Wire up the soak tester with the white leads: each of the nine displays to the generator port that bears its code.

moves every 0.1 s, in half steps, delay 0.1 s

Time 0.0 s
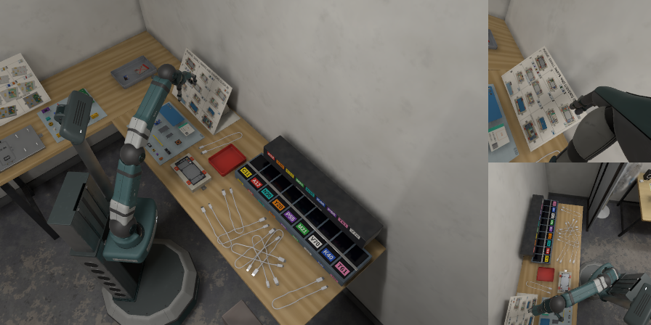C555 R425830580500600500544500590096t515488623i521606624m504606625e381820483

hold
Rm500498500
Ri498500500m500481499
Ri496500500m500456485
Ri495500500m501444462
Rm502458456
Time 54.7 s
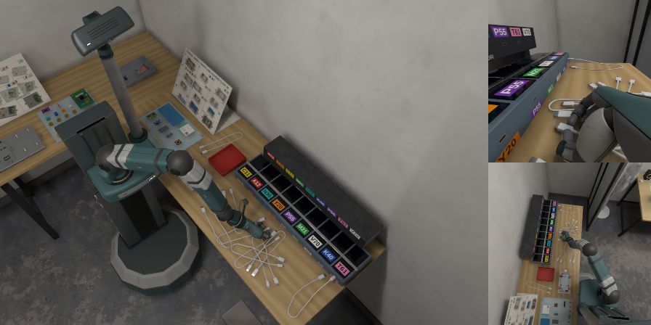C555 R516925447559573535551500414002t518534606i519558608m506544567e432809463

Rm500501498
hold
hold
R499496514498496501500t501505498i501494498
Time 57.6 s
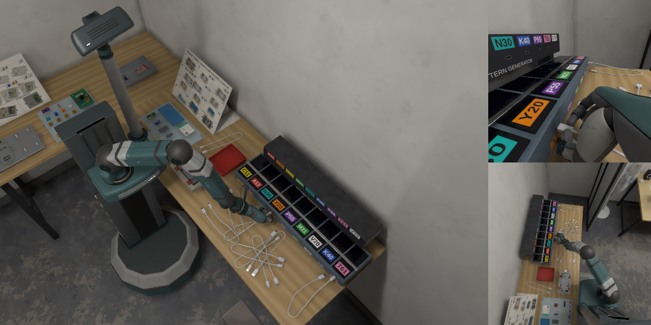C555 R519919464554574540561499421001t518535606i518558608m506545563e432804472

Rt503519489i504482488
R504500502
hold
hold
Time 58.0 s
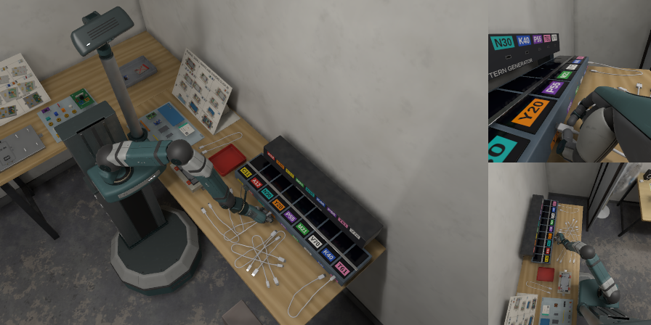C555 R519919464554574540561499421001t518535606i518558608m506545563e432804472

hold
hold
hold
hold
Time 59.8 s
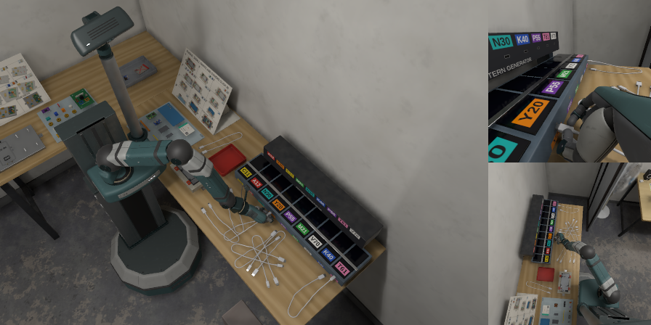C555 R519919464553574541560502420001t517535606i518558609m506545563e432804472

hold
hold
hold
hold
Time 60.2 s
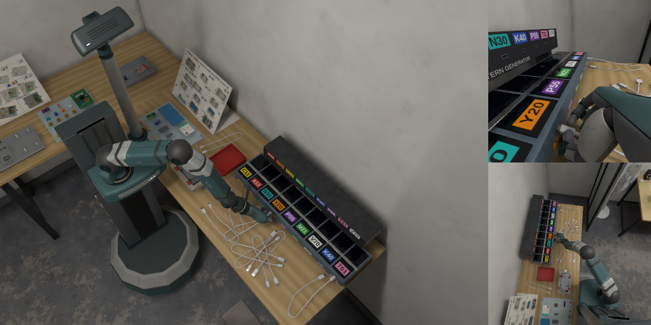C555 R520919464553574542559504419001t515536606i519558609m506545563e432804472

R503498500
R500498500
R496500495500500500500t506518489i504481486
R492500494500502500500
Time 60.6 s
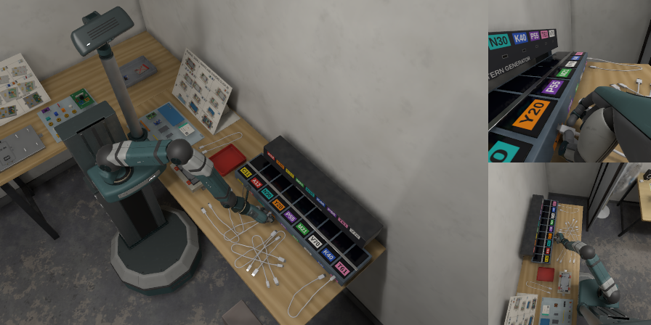C555 R519919464553574542559504419001t515535606i519558609m506545563e432803472

R491500492t506517490i504483488
R493498495t504513493i502486491m500500499
Rt503509495i502490494m500501498
R499500498i501491494m500500499
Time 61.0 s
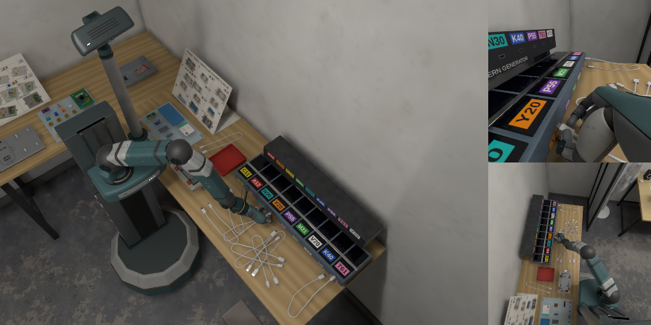C555 R518919463553574542558504419001t519534607i520557608m506545563e432803471

Rt501509495
hold
hold
R500500500497498503500
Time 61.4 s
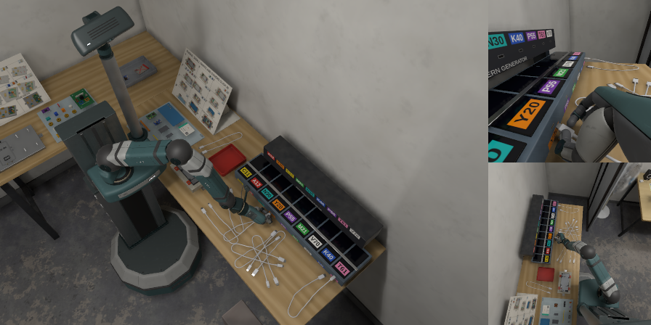C555 R518919463553574541558504419002t519534608i519556607m506545562e432803471

R502500499494494505500i501493496
R504498499488488510500
R504498499483484514500
R504498499483482517500
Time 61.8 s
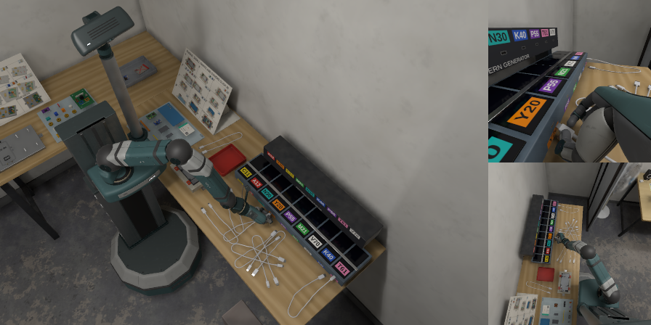C555 R518919463548578540561503421002t519534608i519556607m506545562e431802471

R503500497483482517500
R503500497487486513500
R502500499492490509500
R502498499495494504500
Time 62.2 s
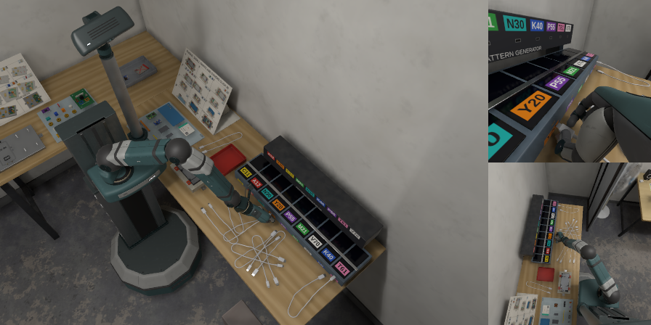C555 R518919462535587536570501429002t519534608i519556607m506545562e431801471

hold
R500498500500500500500t500511494i501493497m500500501
hold
hold
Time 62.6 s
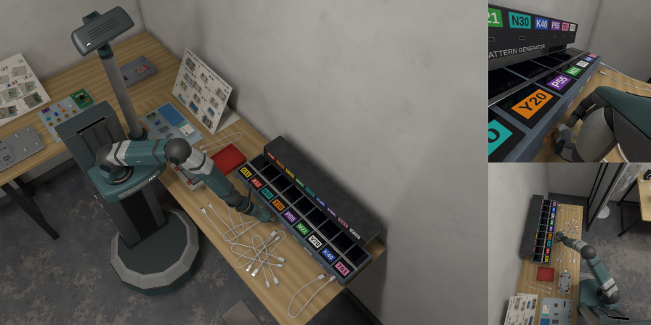C555 R519919462532588535572501430002t519534608i519556607m506545562e431801471

hold
R501502502
R504502502502500499500
R505502503502502499500
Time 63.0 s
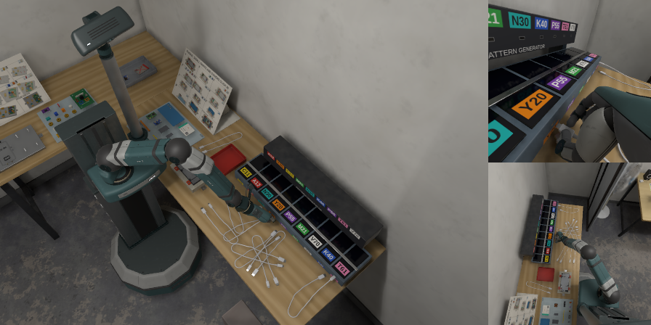C555 R519919462532588535572501430002t519534608i518557608m506545563e431801471

R507500505502502499500
R507500505502500499500
R505500503
R504502502t500512493
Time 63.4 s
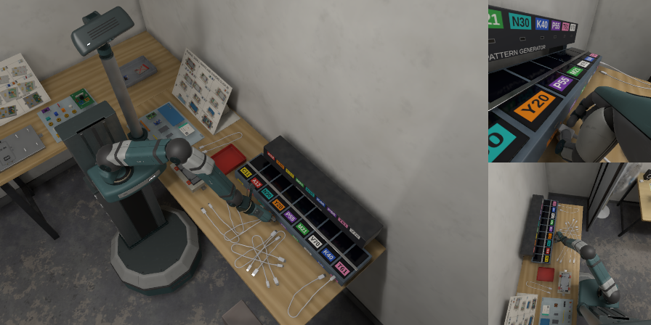C555 R520920463533587536571501430002t519534608i518557608m506545563e431802472

R504502502t501513492i502490495
R503498503t501515490i502488493
R501494504t502517489i503487492
R503496503t503518488i501485490
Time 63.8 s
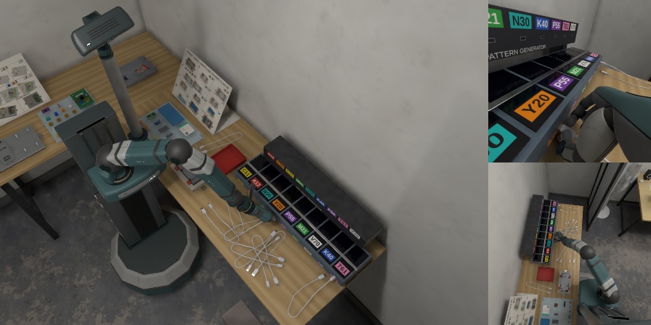C555 R520920463533587536571501430001t518534607i521557608m506545563e431802472

R504502502t504519488i498483489
Rt504515491i502485490m500500499
R503500500t504512493i502488492
Rt504511494i502489493
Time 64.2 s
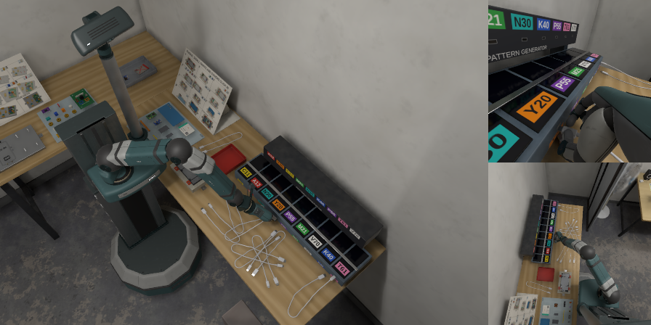C555 R521920464533587536571501430001t516535606i519558609m506545563e431802472

Rt503510494i501490494
Rt502512493i499489493
Rt502514492i501487492
Rt501510494i502491494
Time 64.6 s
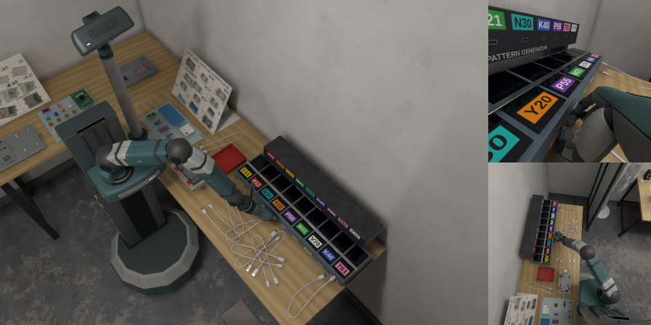C555 R521920464533587536571501430001t519535606i518558609m506545562e432802472

Rt501509495i502492495
R499500498
R497500497
R495500497m500500501
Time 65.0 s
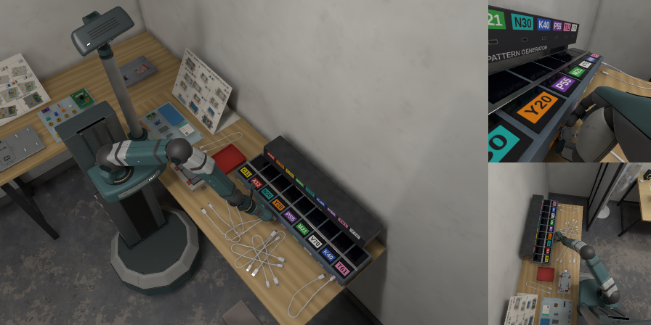C555 R521920464533587536571501430001t519535606i519558609m506545562e432802472

R493500495
R493500495500502500500
R496500495
R497500497
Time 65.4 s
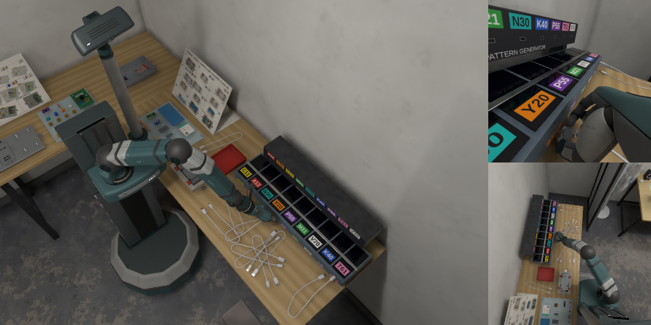C555 R520920463534587536571501430001t519535606i519558609m506545563e431802472

hold
hold
hold
R497498500502502496500
R496498501505506493500
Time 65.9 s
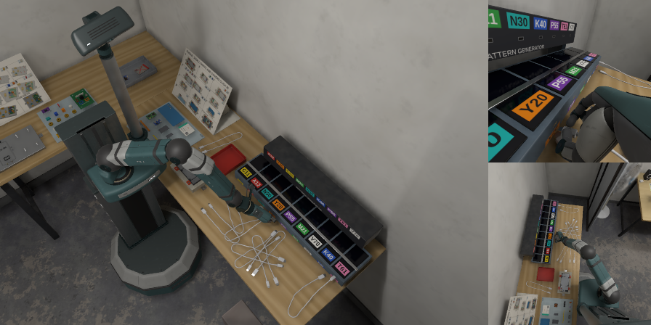C555 R520920462534587535571501429001t519535606i519558609m506545563e431802471

R493498501510512487500
R493498498513516481500
R490500498516518479500t500509496i501491494
R492498499516516479500
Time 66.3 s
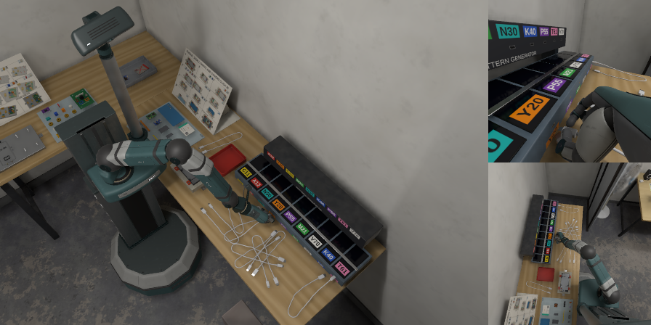C555 R519919462546580538564500423001t519535606i519558609m506545563e431802471

R494500499512512483500
R496500498507508489500
R497500500503504495500
hold
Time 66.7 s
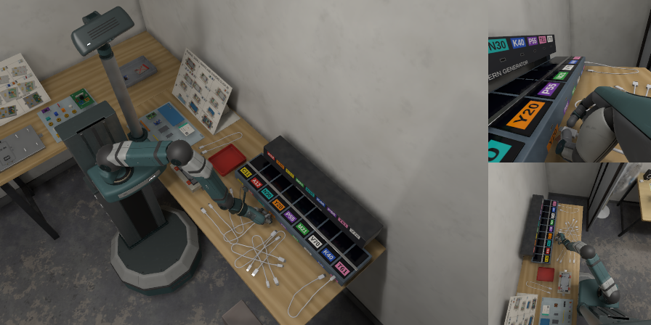C555 R518919462557572540558500419002t519534607i518557608m506545563e432804471

hold
hold
R500504490
R498512478500504503500
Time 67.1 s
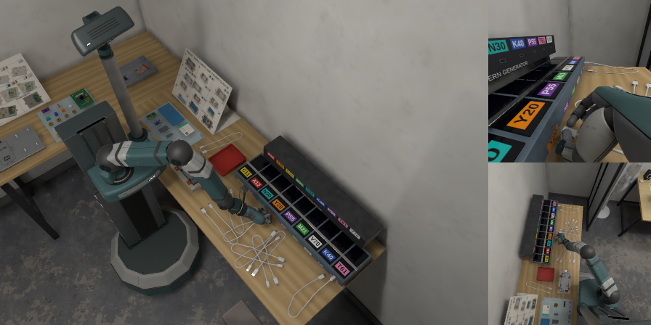C555 R518919462557572540558499419002t519534607i518557608m506545563e432804471

R498520463500506503500
R496526454500506503500
R496528457498506501500
R496526467498504501500
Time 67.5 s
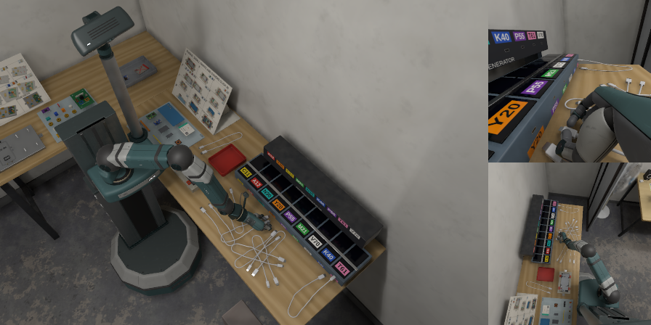C555 R518923455557573538555500416002t519534607i518557608m506545563e432807468

R498520481
R499514493
hold
Rt500512493i502490494
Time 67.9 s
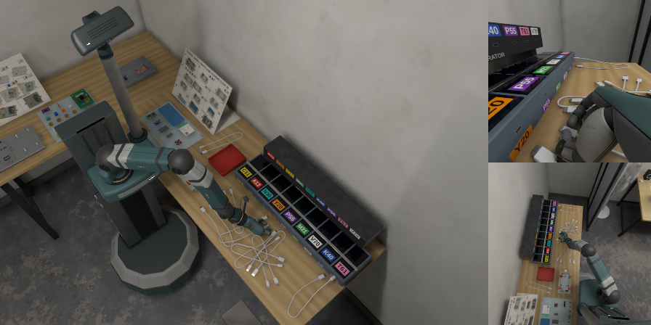C555 R517926452558573536554500416002t519534607i518557608m506545563e433811465

R499506498t500514492i502489494
Rt500516491i503487493
R500500500500500500500t500517489i503485491
hold
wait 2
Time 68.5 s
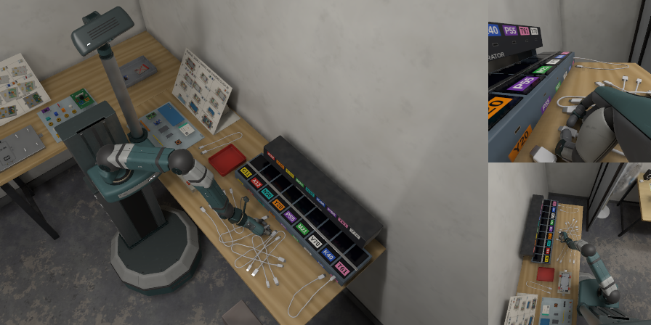C555 R517926451558573536554500416002t519534607i519557608m506545563e433811465

Rt500515491i502487492
Rt500507497i501494497
Rt500499500i500501500
Rt500497500i500503500
Rt500495500i499505500
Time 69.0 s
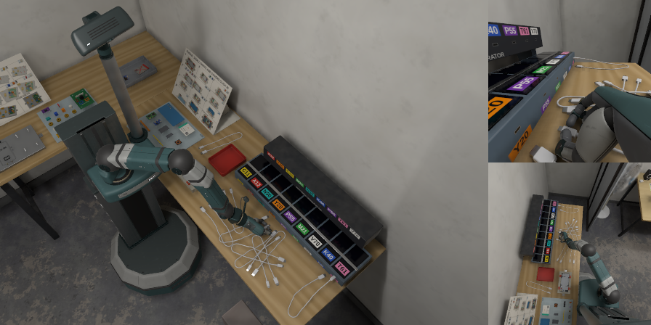C555 R517926451558573536554500416002t519534607i519557608m506545563e433811465

Rt500495500
Rt499498500i499504500m500499505
Rt499500500m500498507
Rm500498508
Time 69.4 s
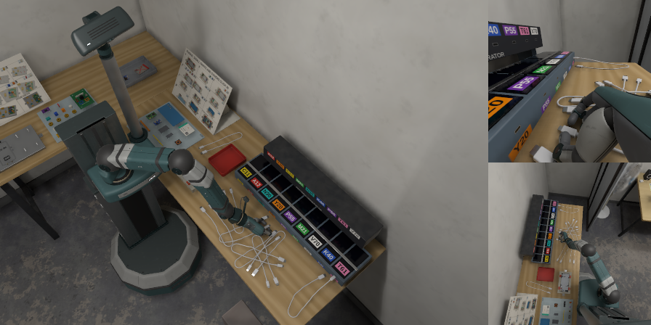C555 R517926451558573536554500416009t519529607i518562608m506545564e433811465

R500502500m500500506
R499506498
R499506498501500502500
R499504498m500500501
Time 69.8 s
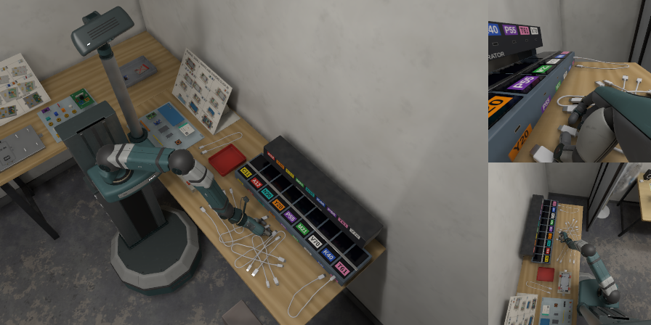C555 R517927451558573536554500416008t518530607i518563608m506543572e433811465

Rt499500500i499500500
R500502500500500500500
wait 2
R497504500t499501499
R493504498
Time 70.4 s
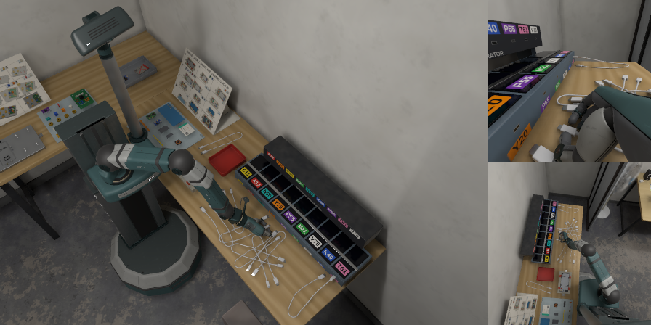C555 R517927451558573536554500416008t518530607i518563608m506543573e433811465

hold
R493502498i500501500
hold
hold
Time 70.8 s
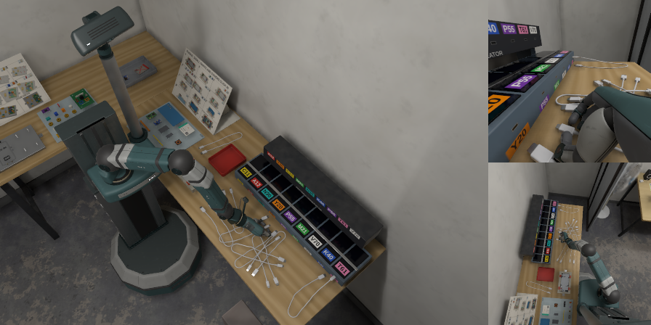C555 R516927451558573536553500415007t517531606i518563607m506543573e433811465

R499502498t500499501
hold
Rt500504501i500496501m500500501
hold
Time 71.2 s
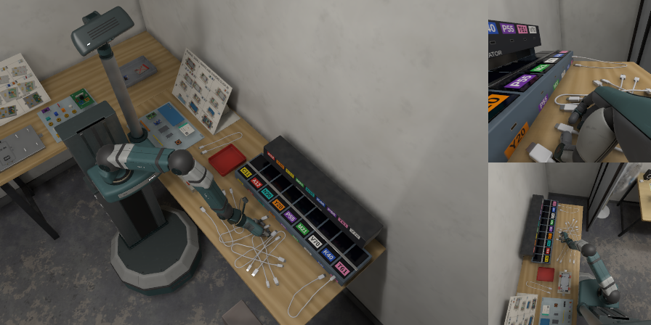C555 R516927451558573536553500415007t518531606i518563607m506543573e433811465

Ri500495500
Rt500503500i501495500
Rt500499500i500499500
Rt500500498i501497498m500500499
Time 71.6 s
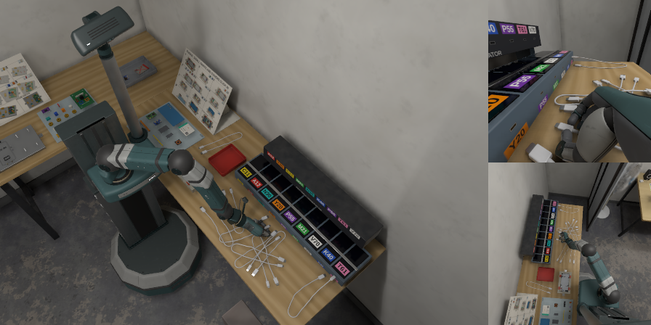C555 R516927451558573536553500415002t518535607i518559608m506543574e433811465

Rt500503497i501495497m500500497
Rt500508496i501491496
Rt500507497i501493497m500500497
R500498500t500506498i501494498m500500497
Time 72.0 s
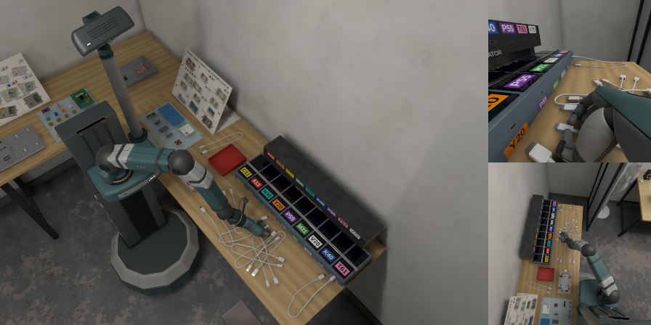C555 R516927451558573536553500415001t518534606i519558607m506543572e433811465

R500496500t500506497i501493497m500500497
R500488500i501494497m500500497
R500480500t500503499i500497498m500500497
R500478500m500500497
